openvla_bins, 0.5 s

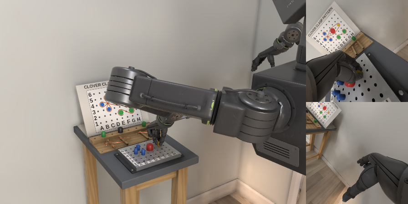R 476 -132 1329, -1 94 35, -67 -27 69, 81, tips 13 -10 103, 18 89 104, 3 90 105, -11 90 102, -24 88 86. L 24 153 1173, -1 94 35, 53 30 -79, 4, tips 13 -32 105, 20 -48 105, 5 -49 105, -8 -35 48, -18 -35 43. Base. Camera 1378, 1 -93 -35

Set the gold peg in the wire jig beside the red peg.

128 128 128 128 128 128 255 128 128 128 128 128 128 128 128 128 128 128 128 128 128 128 128 130 129 128 128 128 0 128 130 129 128 127 128 128 127 128 128 128 128 128 128 128 128 128 128
